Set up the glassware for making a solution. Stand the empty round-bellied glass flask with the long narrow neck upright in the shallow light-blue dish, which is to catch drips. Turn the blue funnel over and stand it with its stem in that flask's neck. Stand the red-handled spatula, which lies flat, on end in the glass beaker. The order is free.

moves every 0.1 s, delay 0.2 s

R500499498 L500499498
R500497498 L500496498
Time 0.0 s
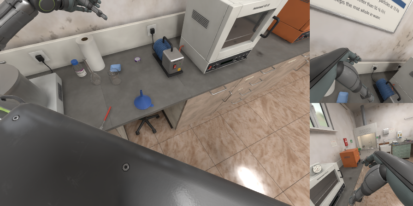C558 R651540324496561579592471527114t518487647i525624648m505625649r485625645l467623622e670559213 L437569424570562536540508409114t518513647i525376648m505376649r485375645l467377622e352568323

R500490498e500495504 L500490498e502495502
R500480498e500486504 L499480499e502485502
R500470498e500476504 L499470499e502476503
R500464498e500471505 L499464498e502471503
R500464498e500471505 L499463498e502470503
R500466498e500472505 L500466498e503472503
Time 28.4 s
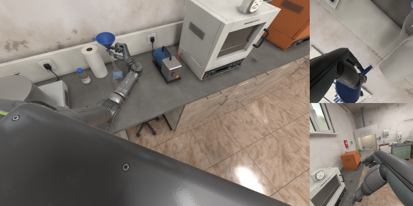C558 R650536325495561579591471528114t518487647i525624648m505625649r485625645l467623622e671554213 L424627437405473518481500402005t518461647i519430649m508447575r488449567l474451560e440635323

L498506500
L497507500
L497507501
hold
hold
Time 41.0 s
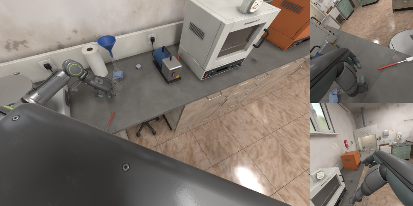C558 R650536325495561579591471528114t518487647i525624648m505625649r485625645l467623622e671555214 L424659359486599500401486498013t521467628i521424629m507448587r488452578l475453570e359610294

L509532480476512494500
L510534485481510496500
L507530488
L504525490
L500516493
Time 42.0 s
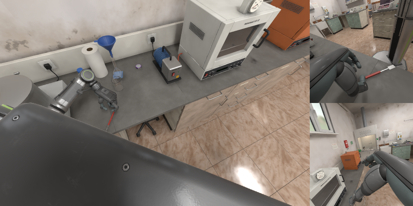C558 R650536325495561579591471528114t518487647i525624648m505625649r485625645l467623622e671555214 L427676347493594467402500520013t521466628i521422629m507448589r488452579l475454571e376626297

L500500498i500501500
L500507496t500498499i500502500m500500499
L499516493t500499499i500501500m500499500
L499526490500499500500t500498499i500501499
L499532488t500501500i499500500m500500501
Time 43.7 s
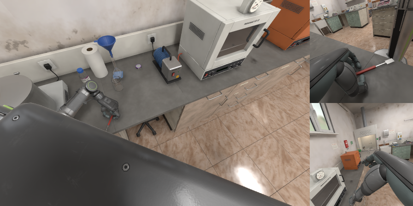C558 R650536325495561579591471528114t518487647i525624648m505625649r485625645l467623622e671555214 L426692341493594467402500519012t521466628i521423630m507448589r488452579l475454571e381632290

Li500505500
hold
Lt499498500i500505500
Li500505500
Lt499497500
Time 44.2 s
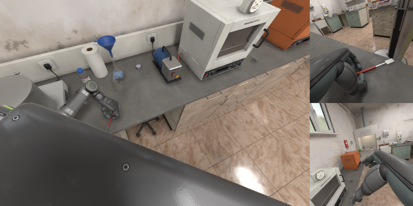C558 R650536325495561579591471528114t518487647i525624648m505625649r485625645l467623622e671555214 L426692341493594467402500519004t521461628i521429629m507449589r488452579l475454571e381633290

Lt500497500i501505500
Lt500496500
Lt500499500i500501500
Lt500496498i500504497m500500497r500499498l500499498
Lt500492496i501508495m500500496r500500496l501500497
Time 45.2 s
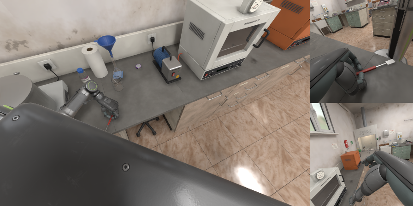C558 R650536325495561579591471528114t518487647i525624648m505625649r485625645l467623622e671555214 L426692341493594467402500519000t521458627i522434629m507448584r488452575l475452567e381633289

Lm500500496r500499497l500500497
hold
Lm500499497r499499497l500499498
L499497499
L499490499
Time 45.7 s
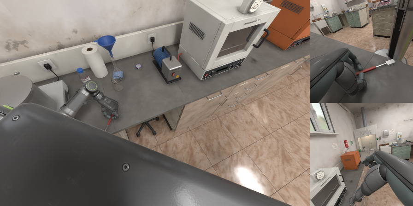C558 R650536325495561579591471528114t518487647i525624648m505625649r485625645l467623622e671555214 L426692341493594467402500519000t521458627i522434629m507448577r489451570l475452563e381633289

L499479500m500499499r500498498l500499499
L500468502501500500500t501493497i501507496
L501460509505500500500t500496499i500504498m500499499
L503456521511500501500i501504498
L506452535518501502500t500496498
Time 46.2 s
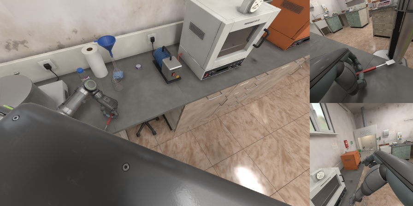C558 R650536325495561579591471528114t518487647i525624648m505625649r485625645l467623622e671555214 L426688341493594467402500519000t521457627i522434630m507447575r488449567l474450561e379631290

L508449546524501503500
L509446554528501503500
L510445557530501503500
L510444559532501502500t501495498i501505497
L510445560533500502500t501494497i501506496
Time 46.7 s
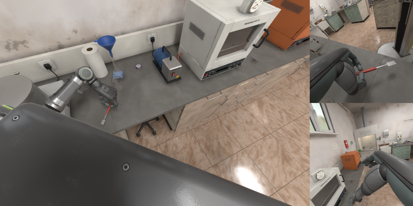C558 R650536325495561579591471528114t518487647i525624648m505625649r485625645l467623622e671555214 L428670355490599489402492519000t521457627i522434630m507446574r488449566l474450560e372622296

L509446561534500502500t501493497i501507496
L509448562535500502500t501492496i501508495
L509451563536500502500t501491496i501509495
L508455564537499502500t501490495i502510494
L508464561535499501500
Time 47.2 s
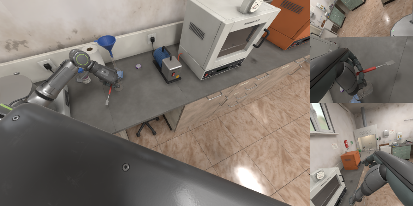C558 R650536325495561579591471528114t518487647i525624648m505625649r485625645l467623622e671555214 L432650380487594531403482514000t521457627i522434630m507446574r488449566l474450560e367612306

L507474556533498501500
L505486549530499500500
L504495541526498500500
L503501533521499500500
L502504524516499501500
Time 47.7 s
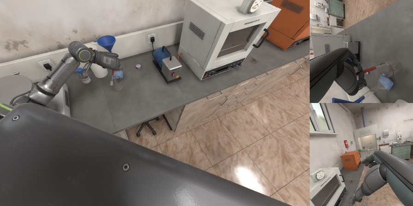C558 R650536325495561579591471528114t518487647i525624648m505625649r485625645l467623622e671555214 L435635405484572568403476503000t521457627i522434630m507446574r488449566l474450560e370612309

L501505515511499501500
hold
Lt502492496i502508495
L499500500t501495498i501505497
Lt501496499i501504498
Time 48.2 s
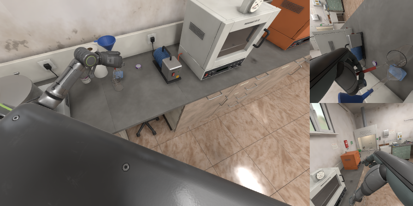C558 R650536325495561579591471528114t518487647i525624648m505625649r485625645l467623622e671555214 L436635415483556581403476496000t521457627i522434630m507446574r488449566l474450560e374618307

hold
hold
L499507499500500499500
L499515498
L499525497499499498500
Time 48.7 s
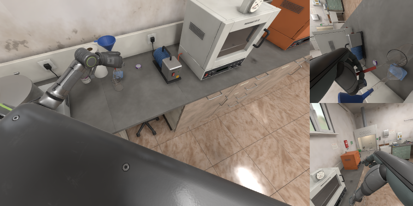C558 R650536325495561579591471528114t518487647i525624648m505625649r485625645l467623622e671555214 L436635416483555581403476496000t521457628i523434630m507446574r488449566l474450560e375619307

L498532497499499498500
L498537497499499498500
L498541497
L498540497
L498538496
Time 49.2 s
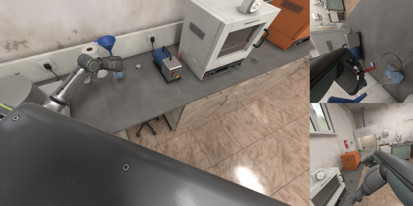C558 R650536325495561579591471528114t518487647i525624648m505625649r485625645l467623622e671555214 L436645415483557581403478495000t521457628i523434630m507446574r488449566l474450560e377623303

L498532496
L498526497
L499520498
L499514498
hold
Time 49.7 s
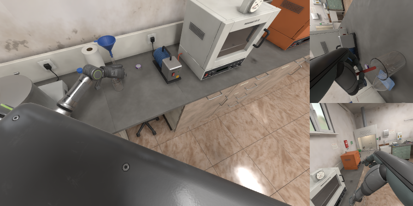C558 R650536325495561579591471528114t518487647i525624648m505625649r485625645l467623622e671555214 L435659415483557580403478495000t521457628i523434630m507446574r488449566l474450560e382630298

hold
hold
hold
hold
hold
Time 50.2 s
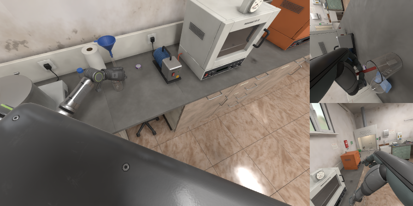C558 R650536325495561579591471528114t518487647i525624648m505625649r485625645l467623622e671555214 L435662414483557581403478495000t521457628i523434630m507446574r488449566l474450560e383631297

hold
L500499499
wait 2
Lt500498499i500502499
Lt499500500i500501500
Lt500501500i500499500
hold
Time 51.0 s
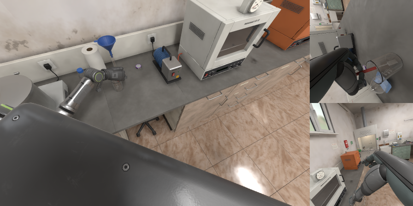C558 R650536325495561579591471528114t518487647i525624648m505625649r485625645l467623622e671555214 L435662414483557580403478495000t521457628i522434630m507446574r488449566l474450560e383631297

Lt501501500i500499500
Lt501502500i500497500m500500501r500501501l500501501
Lt500505500i499493500m500501506r500502505l500502504
Lt499508500i498491500m500503509r500501504
Lt499505500m500502509r500501508l501502506
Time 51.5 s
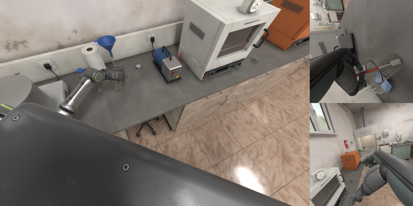C558 R650536325495561579591471528114t518487647i525624648m505625649r485625645l467623622e671555214 L435662414483557580403478495002t521459628i522432630m507446574r488449567l474451561e383631297

Lt500502500m500500507r500501506l501500504
Lm500499505r500501506l501500504
Li500500499m500500503
Ll500500502
Lr500500501
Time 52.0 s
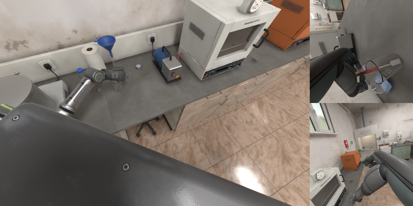C558 R650536325495561579591471528114t518487647i525624648m505625649r485625645l467623622e671555214 L435662414483557580403478495012t521465628i521423630m508448587r488452577l474453568e383631297

Ll500501501
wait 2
L501495492t499504500i499496500l501500501
L503489484t499508501i499493500
L505481474t499509501i499490500
L506474468t498510504i498490504
L506467464t498510509i498490510
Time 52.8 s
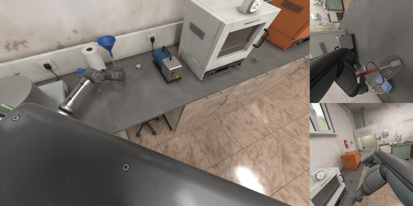C558 R650536325495561579591471528114t518487647i525624648m505625649r485625645l467623622e671555214 L436661412483557580403478495020t520471628i520418629m508449588r488452579l475454571e383631296

L506463463t496507508
L506463467t499504504i500497504
L505466472t500501501
L504472479t501501501
L502479484
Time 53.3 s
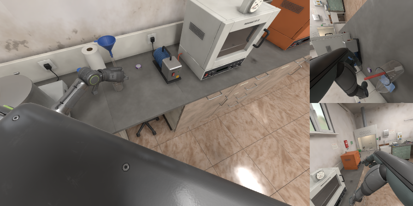C558 R650536325495561579591471528114t518487647i525624648m505625649r485625645l467623622e671555214 L438649399483557581403478495038t517483637i518406639m508449588r488452579l475454571e376629291

L501487490
hold
hold
hold
hold
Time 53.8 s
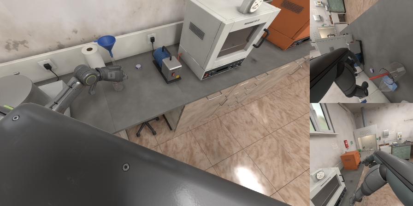C558 R650536325495561579591471528114t518487647i525624648m505625649r485625645l467623622e671555214 L439642394483557580403478495039t518484638i518406639m508449588r488452579l475454571e372625290

hold
hold
hold
hold
hold
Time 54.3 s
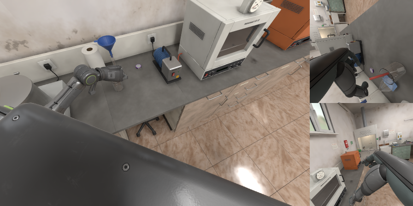C558 R650536325495561579591471528114t518487647i525624648m505625649r485625645l467623622e671555214 L439642394483557580403478495039t518484638i518406639m508449588r488452579l475454571e372625290

hold
hold
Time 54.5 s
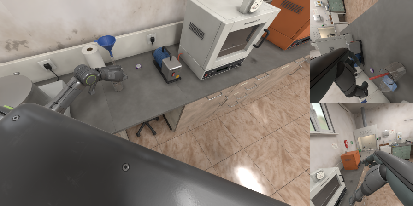C558 R650536325495561579591471528114t518487647i525624648m505625649r485625645l467623622e671555214 L439642394483557580403478495039t518484638i518406639m508449588r488452579l475454571e372625290

hold
hold
L499499499
done
